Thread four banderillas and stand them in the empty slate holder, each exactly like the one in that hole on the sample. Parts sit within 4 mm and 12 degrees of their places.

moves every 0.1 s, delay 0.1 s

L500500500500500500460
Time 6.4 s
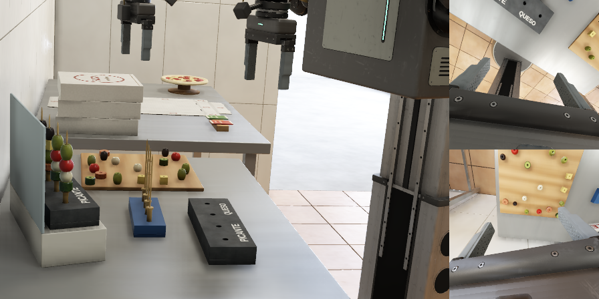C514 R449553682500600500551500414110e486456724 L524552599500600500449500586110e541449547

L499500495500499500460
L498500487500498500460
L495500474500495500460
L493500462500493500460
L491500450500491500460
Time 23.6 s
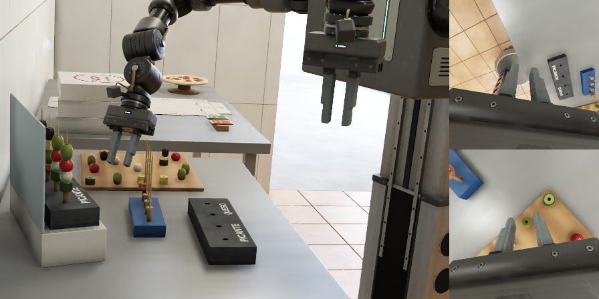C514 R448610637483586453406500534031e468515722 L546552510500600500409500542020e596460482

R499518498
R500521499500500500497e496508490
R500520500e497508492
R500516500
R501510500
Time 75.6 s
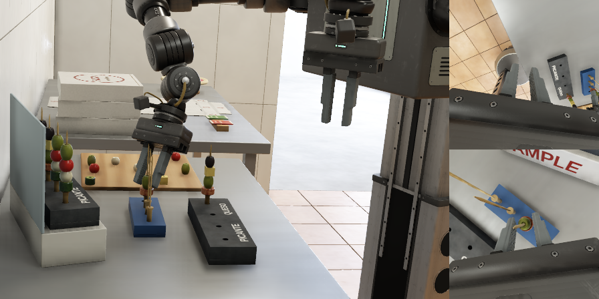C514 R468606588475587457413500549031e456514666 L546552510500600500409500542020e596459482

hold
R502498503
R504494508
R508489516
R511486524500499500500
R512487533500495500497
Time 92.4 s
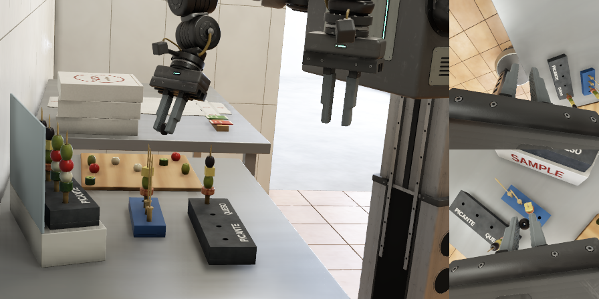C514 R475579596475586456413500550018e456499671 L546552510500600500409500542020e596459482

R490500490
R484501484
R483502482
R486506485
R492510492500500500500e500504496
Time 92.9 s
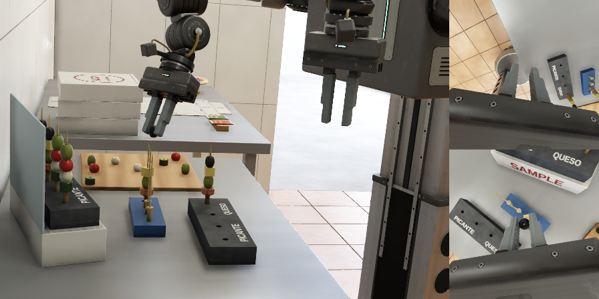C514 R469580589475586457413500550018e456500670 L546552510500600500409500542020e596459482

R497514498e499509498
R499515500e499510499
R501522501
R500526500
R500527500
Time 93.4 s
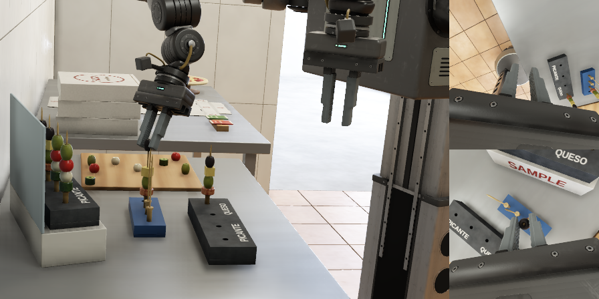C514 R468588588475587457413500550018e456505668 L546552510500600500409500542020e596460482

R500520500
R500512501
hold
hold
hold
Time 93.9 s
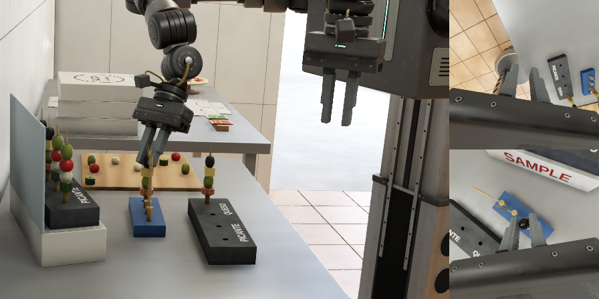C514 R468595588475586457413500550018e456512669 L546552510500600500409500542020e596460482

hold
hold
R500499500500500500512
hold
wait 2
R500498500502500499500
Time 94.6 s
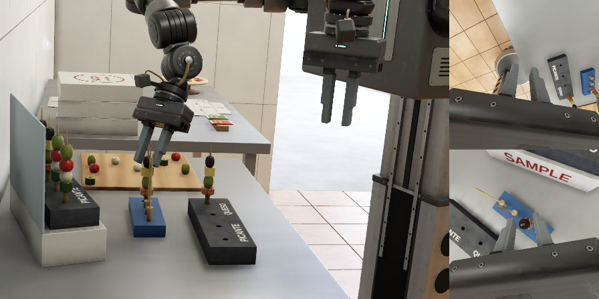C514 R468595588475587457413500550030e456512669 L546552510500600500409500542020e596460482

R501495500506500496500
R501491500511500494500
R501490500514500492500
R501491501515500492496
R501494502515500491500
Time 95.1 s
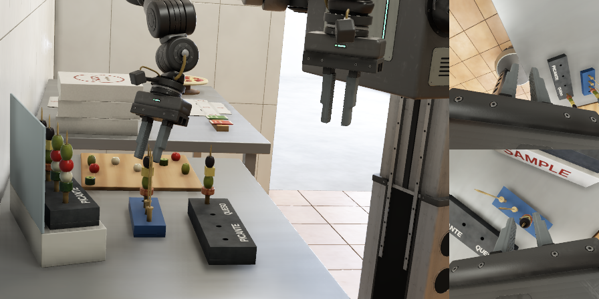C514 R468592588481592467413500549030e456506663 L546552510500600500409500542020e596460482

R501496502516500491500
R501498502516500491500
R502498502515500492500e508488470
R502499502513500493500e509484472
R501498501510500495500
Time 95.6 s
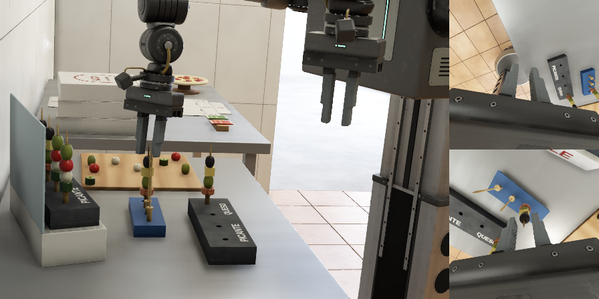C514 R468591589495600491413500550026e459500650 L545552510500600500409500542020e596459482

hold
hold
hold
hold
hold
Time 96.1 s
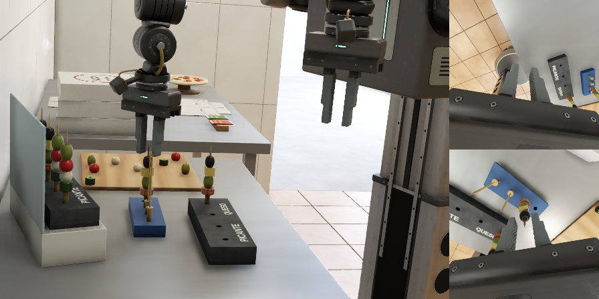C514 R469590590500600500413500550026e461496644 L546552510500600500409500542020e596459482

R501500499500500500474
hold
R500500500
hold
hold
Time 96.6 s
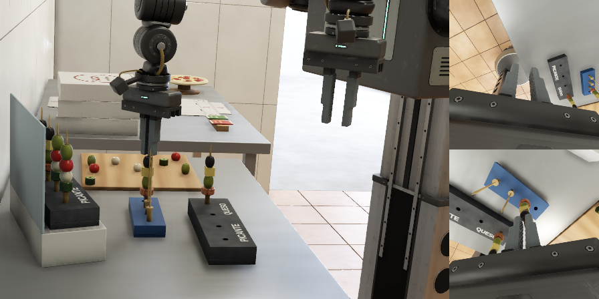C514 R469590589500600500413500550003e461496644 L546552510500600500409500542020e596459482

hold
hold
hold
R500492500
R500484500500499500500
R500475500500496500500e502479502
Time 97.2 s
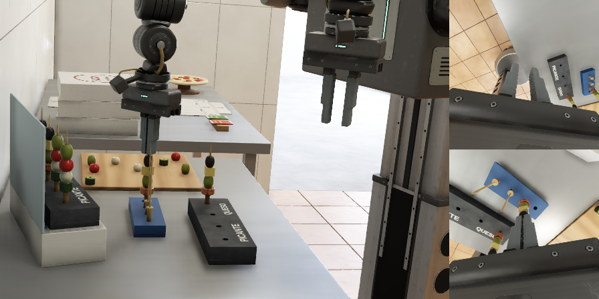C514 R469589589500600500413500550002e461496644 L546552510500600500409500542020e596459482

R503472500500491499500e504472501
R510475497500486500500e507469496
R521484494500483500500e508477491
R532494491500480500500e509487484
R539499489500479499500
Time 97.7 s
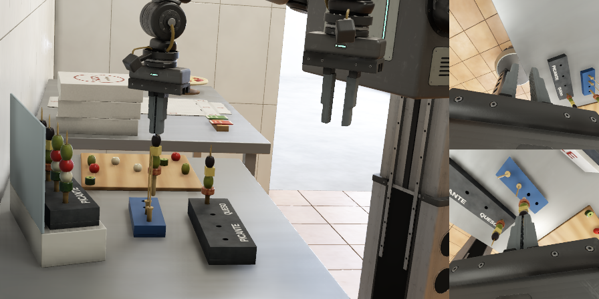C514 R474578588500600500405500532002e463485643 L546552510500600500409500542020e596459482

R542502488500479499500
R543503487500479500500
R543503487500479500500
R542503488500479500500
R535502490500483499500
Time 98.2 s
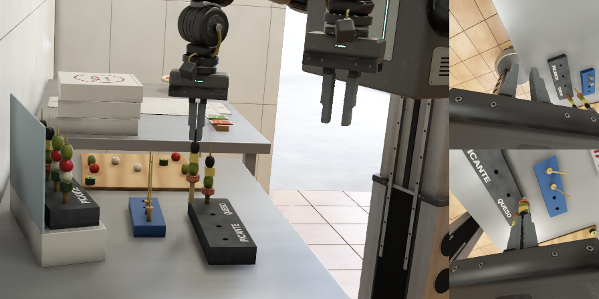C514 R493579582500600500400500497002e468483632 L546552510500600500409500542020e596459482

R526502493500487499500
R514501496
R505500499500497500500
hold
hold
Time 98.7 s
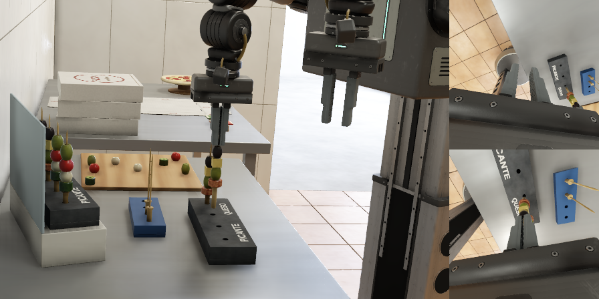C514 R502580579500600500402500482002e472484625 L546552510500600500409500542020e596459482

hold
R500501499
R500503498
R501505497
R501506498
R500506499
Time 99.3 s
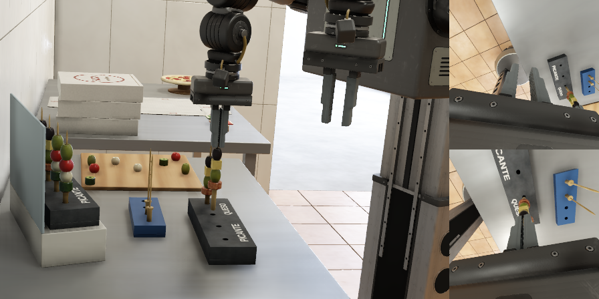C514 R503581579500600500402500482002e472484625 L546552510500600500409500542020e596459482

R500506500
R500506500
R500506500
R500506500
R500506501
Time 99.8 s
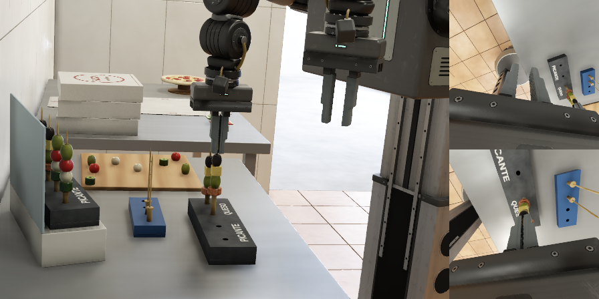C514 R502584578500600500402500482002e472487624 L546552510500600500409500542020e596459482

R500507501
R500507501
R500506500
R500506500
R500506500
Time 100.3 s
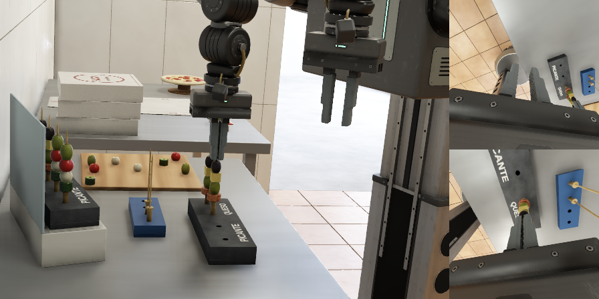C514 R502587579500600500402500482002e472489623 L546552510500600500409500542020e596459482

R500505500
hold
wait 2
R500500500500500500518
hold
hold
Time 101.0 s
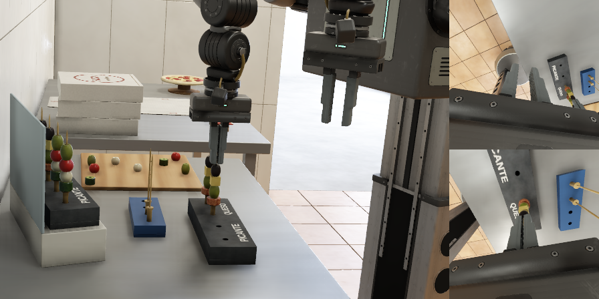C514 R502589579500600500402500482002e472491623 L546552510500600500409500542020e596459482

hold
hold
hold
R500498500
R500492500
R500484500
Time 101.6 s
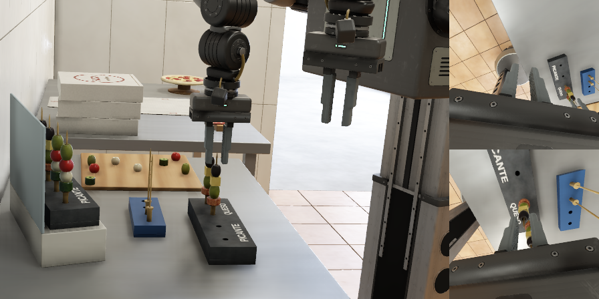C514 R502589579500600500402500482020e472491623 L546552510500600500409500542020e596459482

R500474501
R498470503499501500513
R492476507498502500500
R485487512497504500500e490487523
R476501519495507499500
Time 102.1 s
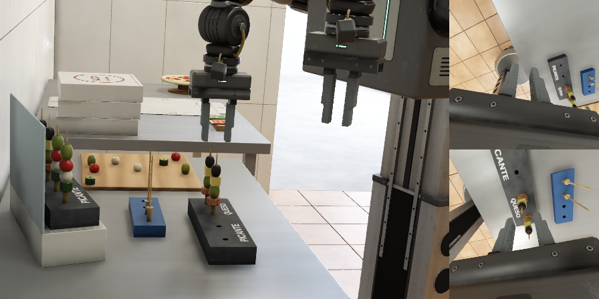C514 R501578580500600498401500483033e471483627 L546552510500600500409500542020e596459482

R467511525493509499500
R461518531492511499500
R458520534491512500500
R457520535491513500500
R457520534491513500500
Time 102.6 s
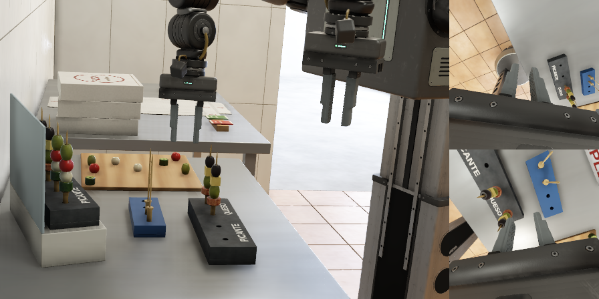C514 R484584593500599486400500500033e461487648 L545552510500600500409500542020e596460482

R456520534491512501500
R457520533491512501500e493520565
R456519534491512502500e498520562
R456520534491513502500e503520561
R456520534491513503500e506523558
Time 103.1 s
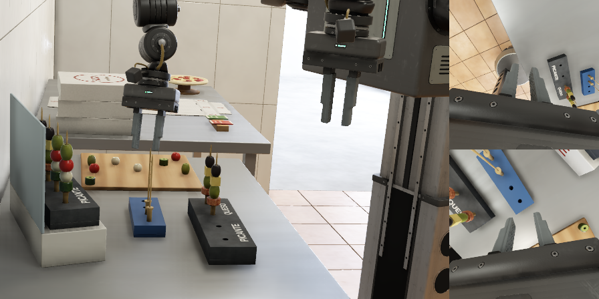C514 R463593609494596472402500520033e456498679 L545552510500600500409500542020e595459482

R456520534491513503500e509521554
R456518534490513503500e512518552
R457522535491512504500
R460521531492511504500
R465520527493510504500
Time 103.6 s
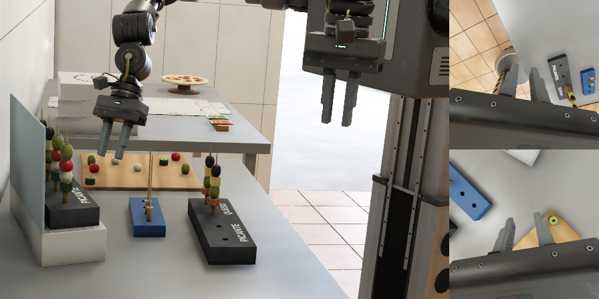C514 R442603625483590461408500540033e460508704 L546552510500600500409500542020e596459482

R474517520494508503500
R482512513496506502500
R490507506
R497503502
hold
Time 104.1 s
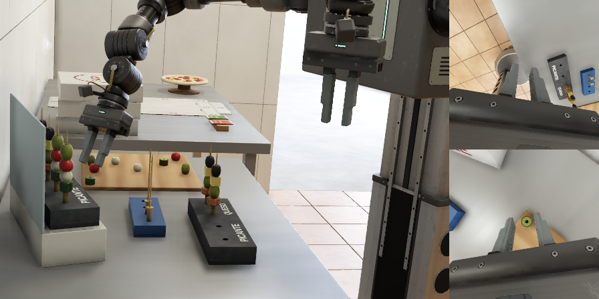C514 R432610633476587457413500549033e464514713 L546552510500600500409500542020e596459482

hold
hold
R499504499
R499510498
R499516498
R500519499499500501497
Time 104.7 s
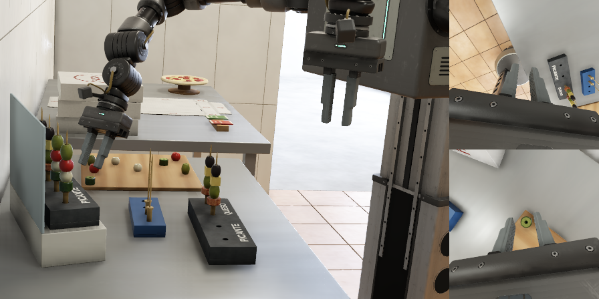C514 R432611633476587457413500549033e464515712 L546552510500600500409500542020e596459482

R500519500
R501517501
R500510500500501500497
hold
hold
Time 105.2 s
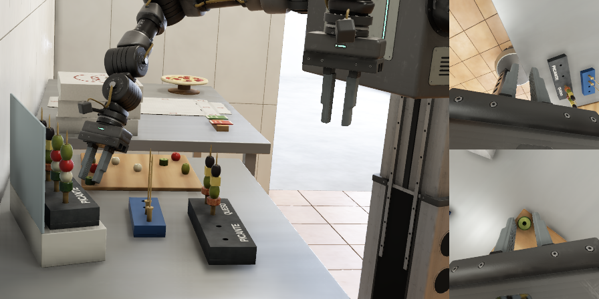C514 R432619633475586456413500550029e464520710 L546552510500600500409500542020e596459482

R500500500500500500497
hold
R500500500500500500497
hold
R500500500500500500497
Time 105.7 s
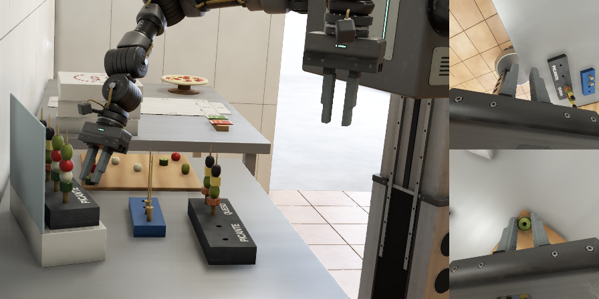C514 R432620632475586456413500550023e463520710 L546552510500600500409500542020e596459482

hold
R500500500500500500497
hold
R501500500500500500497
R501500500500500500497
R500500500500500500497
R500500500500500500497
hold
R500500500500500500497
R500495500
R500488500
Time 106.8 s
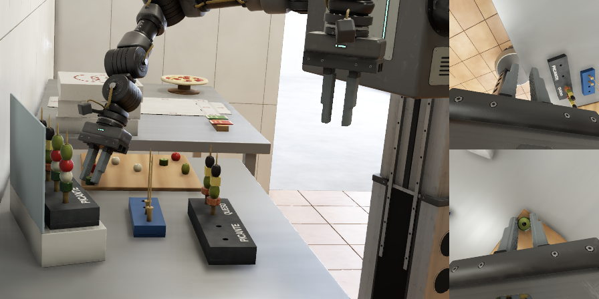C514 R432620632475586456413500550021e463520710 L546552510500600500409500542020e596459482

R502478498e499485503
R506469494
R514464487
R523464476
R530467468
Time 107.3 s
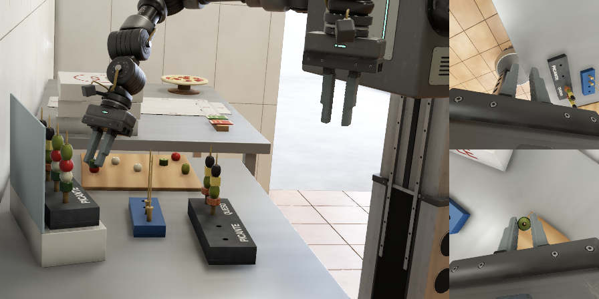C514 R435607629475586456413500550021e463514712 L546552510500600500409500542020e596459482

R534468464
R535469463501499500497e489483468
R536469462500499500497e488479463
R536469462
R536470463
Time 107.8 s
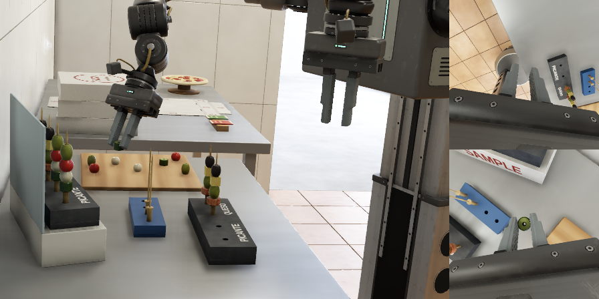C514 R451592612475586456413500549021e459506700 L546552510500600500409500542020e596460482

R537471462
R537475461
R537481462e499477438
R535488464
R529493470
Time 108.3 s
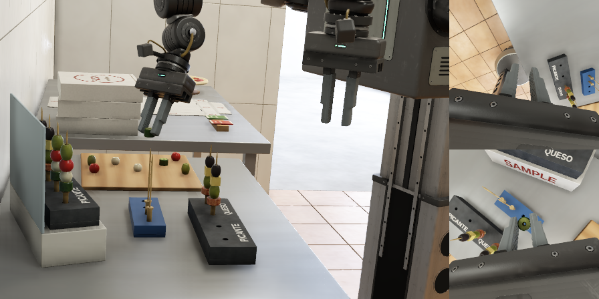C514 R469580594475586456413500549021e456496675 L546552510500600500409500542020e596459482

R523498477
R514499486
hold
hold
hold
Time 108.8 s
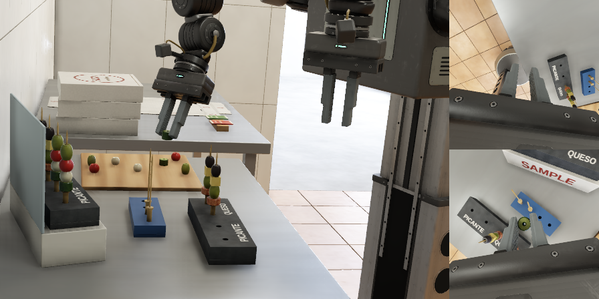C514 R477579586475586456413500549021e458492658 L546552510500600500409500542020e596459482

hold
R496500495
R490500489
R484501483
R482502482
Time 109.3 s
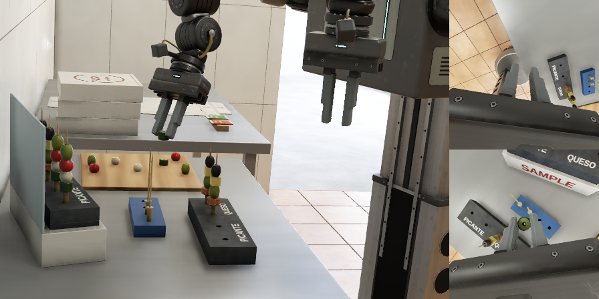C514 R475579583475586456413500549021e458493658 L546552510500600500409500542020e596459482

R486506486
R492509492
R497512497500500500500
R499515500
R500521500e500513498
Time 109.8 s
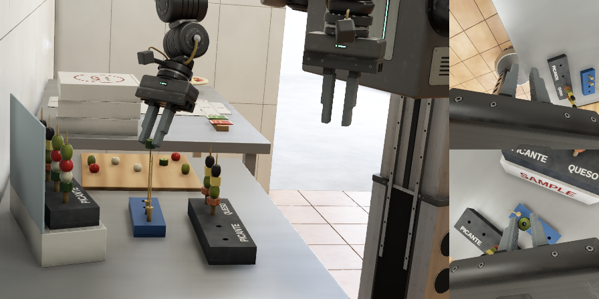C514 R470583578475586456413500549021e457496657 L546552510500600500409500542020e596459482

R500528500
R500535500
R500538500
R501538501
R501536501
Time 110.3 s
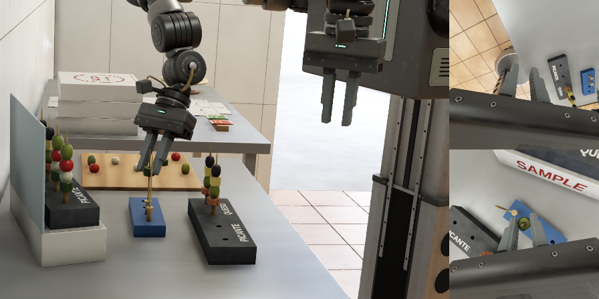C514 R469598578475587457413500549021e457507656 L546552510500600500409500542020e596460482

R500529501
R500522500
R500511500
hold
R500500500
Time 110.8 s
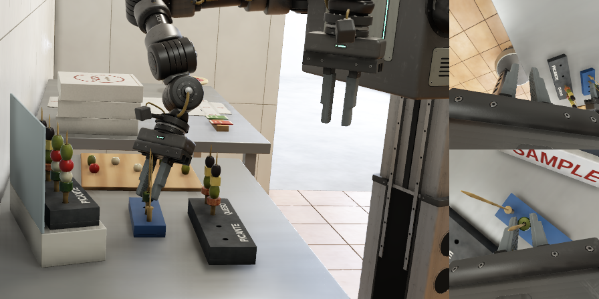C514 R470609578475586456413500549021e458518656 L546552510500600500409500542020e596460482

hold
hold
R500500500500500500512
hold
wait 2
R502497504
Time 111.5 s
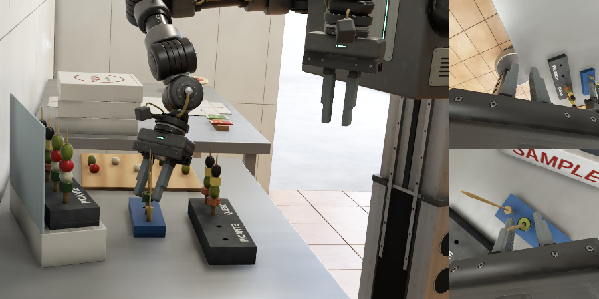C514 R470609578475586456413500549033e458518656 L546552510500600500409500542020e596460482

R505493509
R507487518
R508481526e495482518
R499478535
R485478539
